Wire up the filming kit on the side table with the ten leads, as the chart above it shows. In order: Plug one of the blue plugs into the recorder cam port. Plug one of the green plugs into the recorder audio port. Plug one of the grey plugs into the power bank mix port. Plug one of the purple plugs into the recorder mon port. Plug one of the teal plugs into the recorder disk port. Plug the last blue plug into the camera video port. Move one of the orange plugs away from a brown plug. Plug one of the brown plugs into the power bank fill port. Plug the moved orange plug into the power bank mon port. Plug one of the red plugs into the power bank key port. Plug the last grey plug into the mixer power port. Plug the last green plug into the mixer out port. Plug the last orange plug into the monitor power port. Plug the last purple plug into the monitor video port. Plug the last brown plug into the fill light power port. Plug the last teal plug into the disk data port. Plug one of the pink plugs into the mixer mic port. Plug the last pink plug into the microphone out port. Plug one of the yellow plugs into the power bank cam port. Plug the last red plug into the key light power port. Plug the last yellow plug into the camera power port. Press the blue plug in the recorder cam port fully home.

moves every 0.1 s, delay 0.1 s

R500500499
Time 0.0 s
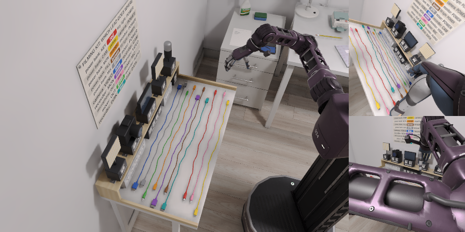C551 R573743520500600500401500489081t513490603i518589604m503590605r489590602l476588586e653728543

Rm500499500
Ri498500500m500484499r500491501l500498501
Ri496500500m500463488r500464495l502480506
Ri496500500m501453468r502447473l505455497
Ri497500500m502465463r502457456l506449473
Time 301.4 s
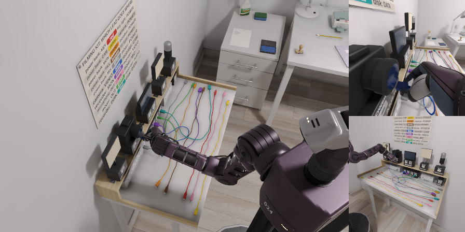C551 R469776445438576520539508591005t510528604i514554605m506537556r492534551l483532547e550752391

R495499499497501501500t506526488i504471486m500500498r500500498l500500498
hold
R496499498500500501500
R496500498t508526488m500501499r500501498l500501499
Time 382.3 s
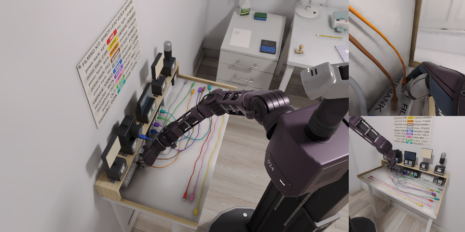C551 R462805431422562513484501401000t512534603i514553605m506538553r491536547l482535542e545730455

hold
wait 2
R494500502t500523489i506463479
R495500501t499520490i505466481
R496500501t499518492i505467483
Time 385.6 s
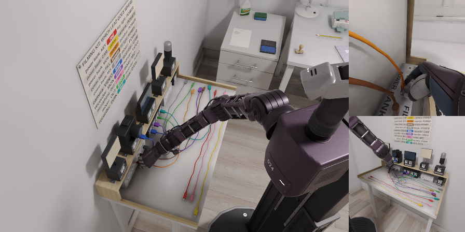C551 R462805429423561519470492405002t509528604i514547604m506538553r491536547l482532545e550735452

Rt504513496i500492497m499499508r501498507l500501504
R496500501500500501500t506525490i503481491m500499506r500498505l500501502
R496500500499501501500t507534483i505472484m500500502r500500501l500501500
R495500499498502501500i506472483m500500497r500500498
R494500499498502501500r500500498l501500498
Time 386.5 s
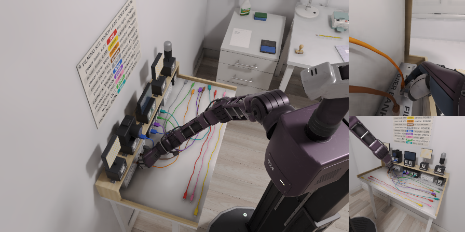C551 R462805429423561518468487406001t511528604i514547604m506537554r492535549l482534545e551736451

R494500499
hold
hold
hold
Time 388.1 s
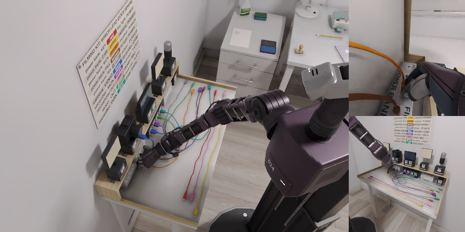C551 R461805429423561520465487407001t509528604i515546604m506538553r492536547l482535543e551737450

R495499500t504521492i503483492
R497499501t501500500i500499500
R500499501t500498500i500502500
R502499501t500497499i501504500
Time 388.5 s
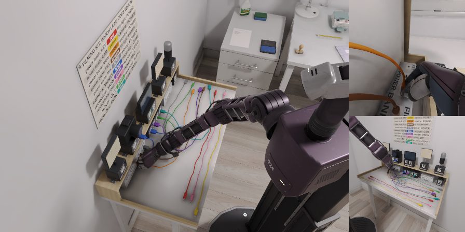C551 R461805429423561520465487407004t509526605i514547604m506538553r492536547l482535543e552737450

R503499500t500497500i501504500
R504500499t500498500i500503500
R506500498502499499500t500497500m500500501r500500501l500500501
R508501496504498498500t502499500i499501501m500499504r500498503l501498502
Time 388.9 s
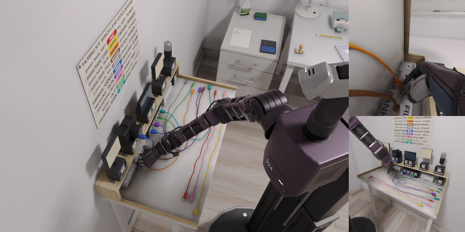C551 R462805429423561520465487407009t509523604i514552604m506538553r492536547l482535543e553737451

R509501495506498498500t503500500i499502501m500500505r500499503l501498504
R509501495506498497500i499502501m500500505r500498505l500499503
R509501496506498497500t502501500m500500502r500500503l500500502
R509501496506498498500i499501500m500500502r500500503l500500501
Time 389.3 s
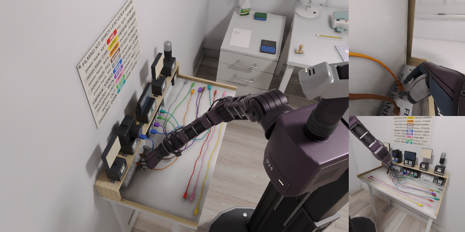C551 R465805428424561522467494406010t511523604i513554605m506537557r492535551l482533546e555736453

Rm500500502r500500502l500500501
Rl500500501
R501500499m500500502r500500502l500500501
Rr500499502l501500502
hold
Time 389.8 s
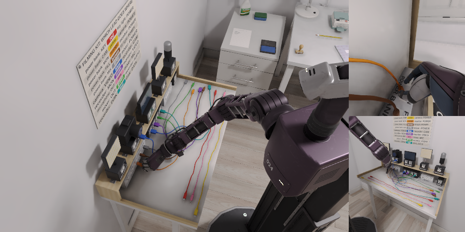C551 R467806427425561524469499405010t512523604i513555605m506537561r492534556l482533549e556736454

Rm500500501l500500501
Rl500500501
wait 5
R499502499
R499505499
R499506499
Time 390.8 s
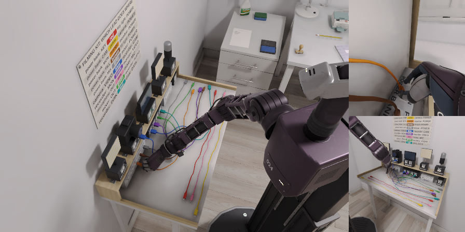C551 R467807427425561524469499405010t512523604i513555605m506537562r492533556l482533550e556737453

R499506499
hold
hold
R500500499
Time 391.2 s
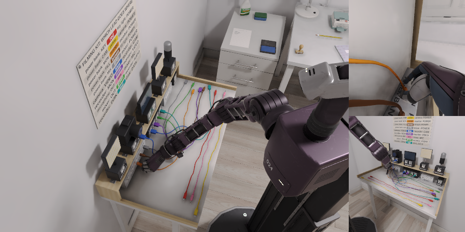C551 R467809427425561524469499405010t512523604i513555605m506537562r492533556l482533550e555737452

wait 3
R500500499t500505500i500495500
R500501500
Ri501495500
R500500499t500504500i501495500
Rt500504500i501495500
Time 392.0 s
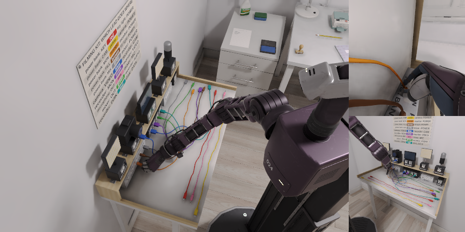C551 R467809428425561524469499405003t513528604i513550605m506537562r492533556l482533550e555737451

Rt500504500i500495500
Rt500504500i500495499
Rt501505498i501494497r500500499
Rt502516494i503483493m500500498r500500498l500500498
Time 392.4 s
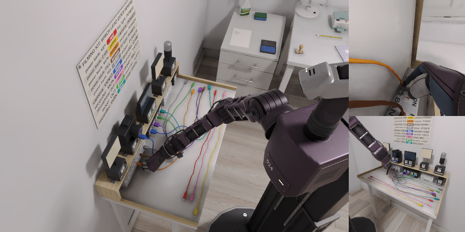C551 R467809427425561524469499405000t513530605i514546606m506537562r492533556l482533550e555738451

Rt503525489i505476488m500500497r500500497
Rt503525488i505475487
Rm500500497r500500497l501500498
Rt502518493i503482492
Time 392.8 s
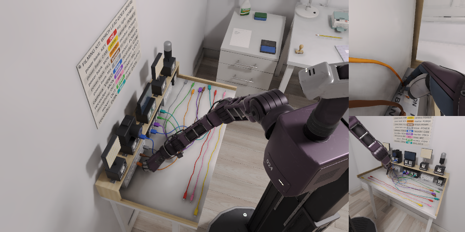C551 R467809427425562524469499405000t512532604i514544605m506537559r492533553l482533548e555738451

Rt501511496i502488495m500500497r500500498l501500498
Rr500500498l500500498
Ri502488495m500500498r500500498
Rt502512496m500500498r500500498l500500498
hold
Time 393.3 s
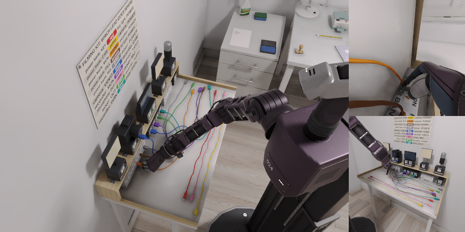C551 R467809427425562524469499405000t512532604i514545605m506537555r492533550l482533545e555738451

Rm500500498r500501499l501499501
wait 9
R500498499
R499496499
R499495500
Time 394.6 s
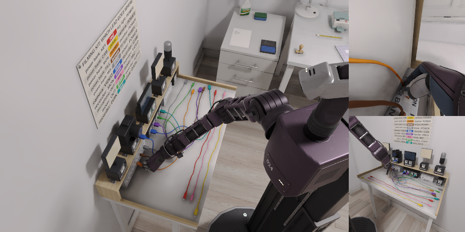C551 R467809427425562524469499405000t512531604i514544605m506537553r492534549l483532546e555737451

R498494500
R498494500
R497494500
R497495500
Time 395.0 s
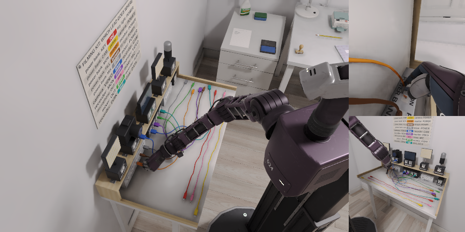C551 R467807427425562524469499405000t513531604i514544605m506537553r492534549l483532546e555736453

R497496500
R497497500
hold
hold
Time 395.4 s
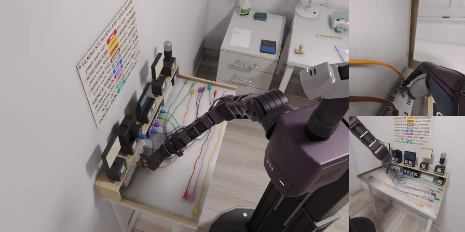C551 R467805427425562524469499405000t513531604i514544605m506537553r492534549l483532546e556736454

hold
hold
R496500501503499499500
R495501501506497498500
R495501501507497498500
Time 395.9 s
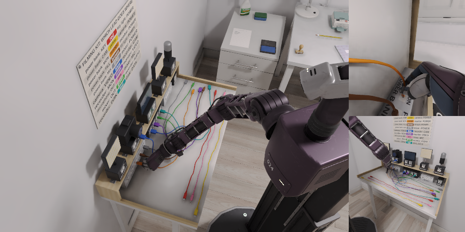C551 R467805427425562525471503404000t514531604i514544605m506537553r492534549l483532546e554735454

R494501501507497498500
R493500501506497498500
R493499502505498499500
hold
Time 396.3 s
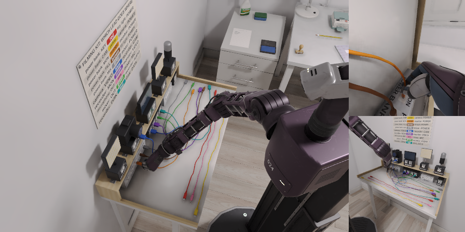C551 R466806427426562527475511404000t515532604i514543605m506537553r492534549l483532546e551733456

hold
R493500502501499500500
Rt498511496
hold
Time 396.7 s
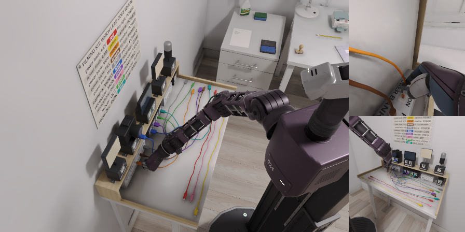C551 R466806427426562526476512404000t515532604i514543605m506537553r492534549l483532546e550732456

hold
R494499502502500500500
R493499502503499499500
R492499503504499499500
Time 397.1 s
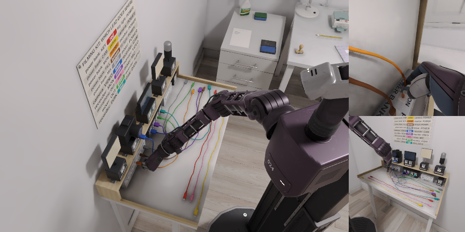C551 R466806427426562527476514404000t515532604i514543605m506537553r492534549l483532546e550732456

R491499503504499499500
R490499503504499500500
R489499504
R490500504502500500500
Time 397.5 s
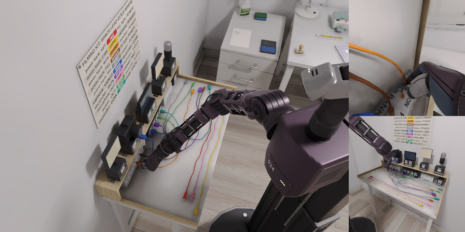C551 R466806427426562528478518404000t516532604i514543605m506537553r492534549l483532546e548730457

hold
hold
hold
R495499502t496493501i500503500m500499507r499500505l499501504
R498500501t495489500i498515500
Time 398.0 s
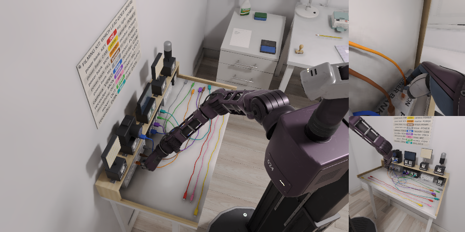C551 R465806428427562529479519404000t516533604i514543605m506537553r492534549l483532546e547730456

R500501500500500500500t494488500i498516500
R503501498t495490500i498516500m499501504r500500502
R506498497t499498500i499505500m499500502r500500502
R508491496t501502501i500498501m500500502
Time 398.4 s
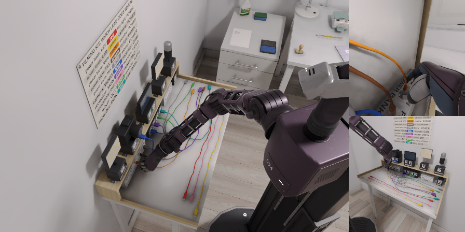C551 R465806428427562528479519404014t511521604i512559604m505537561r492534554l482533550e549730457

R513481495i500495501m500500501
R520474495500501500500t501502500
R532472503499505500500
R542475514498510500500
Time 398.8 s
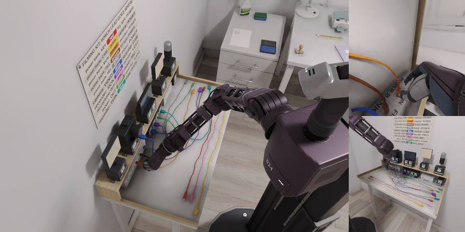C551 R472798426427562529478519404010t512524605i512555606m505536562r491534555l482533550e557726464

R549483526498514500500
R551491535498516500500
R551495539499518501500
R550497541499520501500
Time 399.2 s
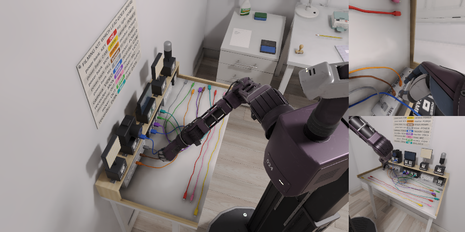C551 R492792438434563540460516410009t512524604i513555606m505536562r491534555l482533550e582724467

R548498544498523501500
R545498547498524501500
R539499550498524501500
R534500554498525501500
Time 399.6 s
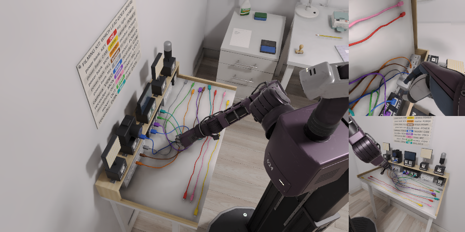C551 R511791457449564557434512426009t512524604i513555606m505536562r491534555l482533550e605723460

R528500558498526502500
R524500559498525502500
R522500560498525502500
R522501559498525502500
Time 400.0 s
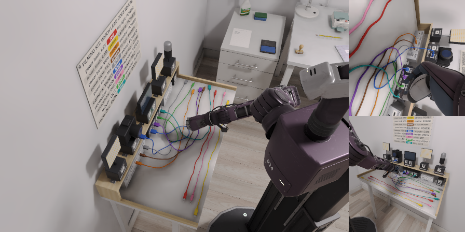C551 R523791482469566569412508453009t512524604i513555606m505536562r491534555l482533550e612724455

R524503558498525502500
R526504557499524502500
R528507556499523502500
R530509555499521502500
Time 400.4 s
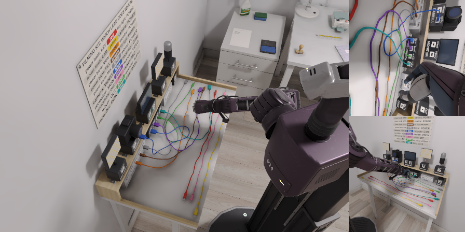C551 R533792506492567574401504485009t512524604i513555606m505536562r491534555l482533550e611727453

R533511553500520502500
R534512551500518502500
R533514547500516502500
R530514543500513502500
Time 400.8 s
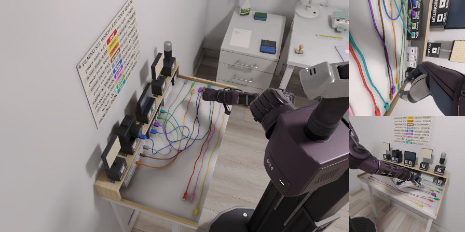C551 R548797529509568573401501511009t512524604i513555606m505536562r491534555l482533550e604729455

R521514531500509501500
R512513519500505500500
R505510508
R501506501
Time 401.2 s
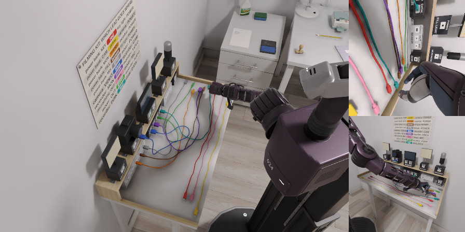C551 R556802541516569571403500522009t512524604i513555606m505536562r491534555l482533550e595731458

hold
R499500498
hold
hold
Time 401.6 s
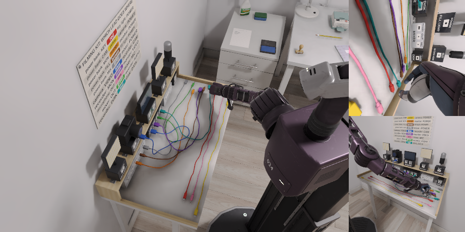C551 R556804541516569571403500522009t512524604i513555606m505536562r491534555l482533550e594731458

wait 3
R499498499
hold
hold
R499499498
hold
hold
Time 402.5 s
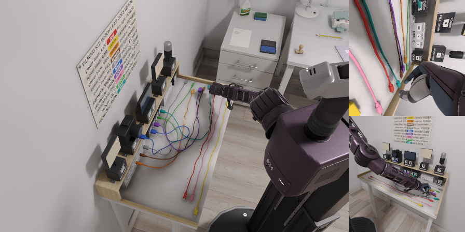C551 R556803541516569571403500522009t512524604i513555606m505536562r491534555l482533550e594731458

R499499498
R499499497 B499499500
R498499496 B498498500
R498499495 B497496500
R498500493 B496495500
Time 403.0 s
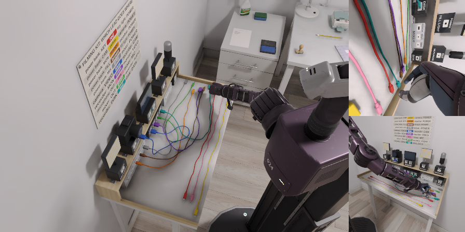C551 R556803541516569571403500522009t512524604i513555606m505536562r491534555l482533550e596732458

R498500491 B495494500
R497499490 B494494500
R496499489 B494493500
R496499487 B493492501
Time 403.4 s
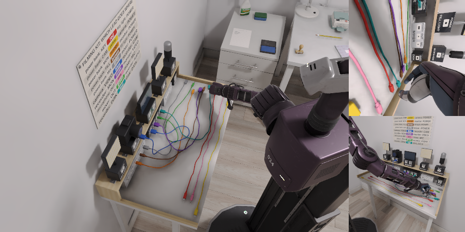C551 R556803541516569571403500522009t512524604i513555606m505536562r491534555l482533550e599733459

R495499486 B492490501
R495500486 B491490500
R495500486 B491489500
R495499483 B491489500
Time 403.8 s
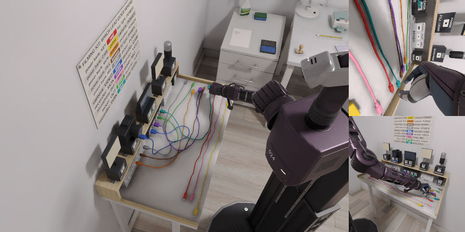C551 R556804541516569571403500522009t512524604i513555606m505536562r491534555l482533550e604735461

R494499482 B490488500
R494500483 B490488500
R494500483 B490488500
R494499483 B489488500
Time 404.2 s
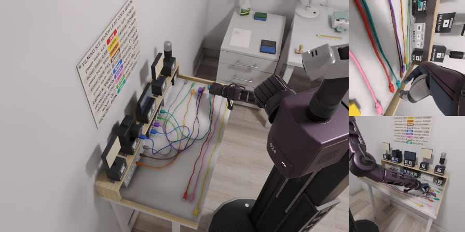C551 R556804541516569571402500522009t512524604i513555606m505536562r491534555l482533550e609738462

R494499482 B489487501
R494499482 B489487501
R494500483 B490488500
R494500483 B490488500
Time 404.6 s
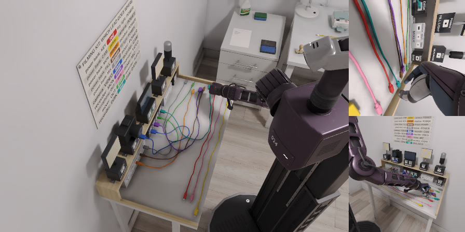C551 R556804541516569571402500522009t512524604i513555606m505536562r491534555l482533550e613740464

R494499483 B490488500
R494499483 B490489500
R495499485 B491490500
R496499485 B492490500
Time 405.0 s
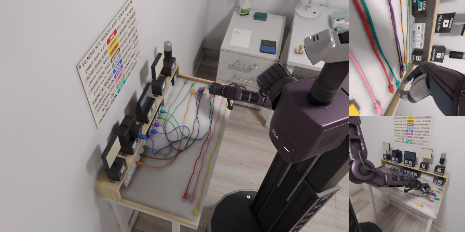C551 R556803541516569571402500522009t512524604i513555606m505536562r491534555l482533550e616742465

R496500487 B492490500
R495500488 B493491501
R496500489 B493492501
R497499490 B494494500
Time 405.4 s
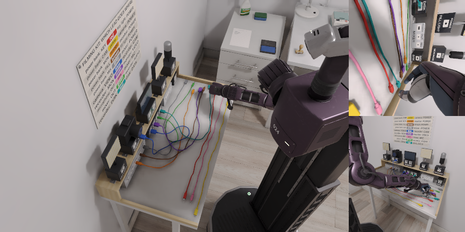C551 R555804541516569571402500522009t512524604i513555606m505536562r491534555l482533550e617743466

R497499491 B495494500
R498499492 B496495500
R497500494 B497497500
R498500496 B498498500
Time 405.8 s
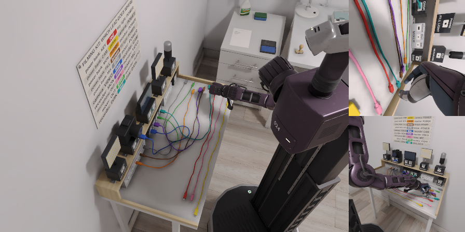C551 R556803541516569571402500522009t512524604i513555606m505536562r491534555l482533550e618744467

hold
hold
hold
R501504504
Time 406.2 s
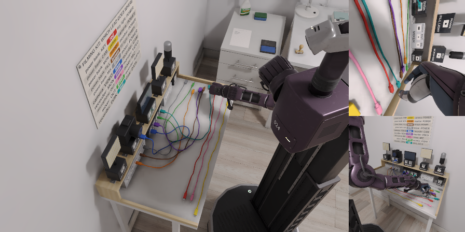C551 R556803541516569571402500522009t512524604i513555606m505536562r491534555l482533550e618744467

R502509510500501499500
R501515511
R500517509500501499500
R500515504
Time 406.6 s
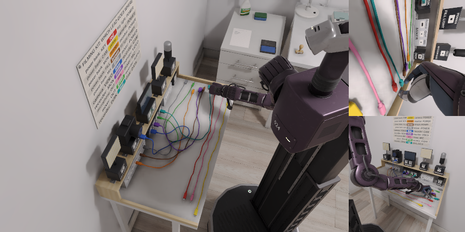C551 R556809545518569571403501523009t512524604i513555606m505536562r491534555l482533550e614746469

R500511501
R500508499
R500506499
R500504499
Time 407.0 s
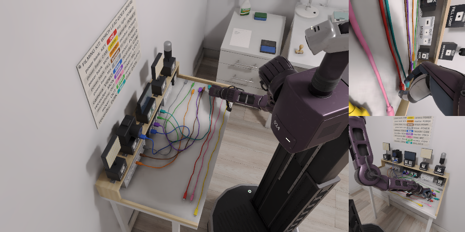C551 R557813545518568571403501523009t512524604i513555606m505536562r491534555l482533550e611747468

hold
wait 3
R499500499
hold
hold
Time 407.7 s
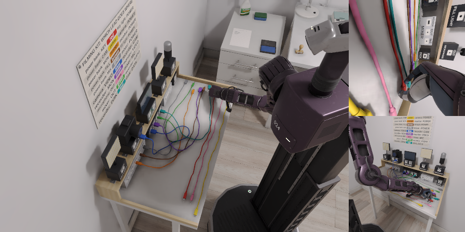C551 R556814545518568571403501523009t512524604i513555606m505536562r491534555l482533550e610747468

hold
hold
hold
R500500499
Ri500499500
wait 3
Rt501505500i501494500
R500500499501500501500
Ri501493500
Rt500504500i501492499
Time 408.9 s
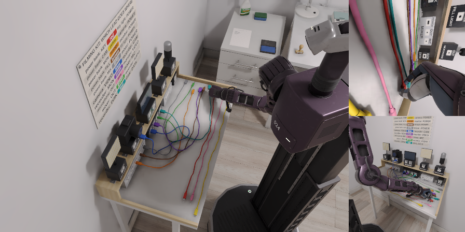C551 R556814545517568571403500523003t513528604i513551606m505537562r491534555l482533550e610748467

Rt500501500i501496499
Rt501508497i502490496m500500499r500500499
Rt501516494i503483493m500500497r500500497l501500498
Rt502521491i504478490
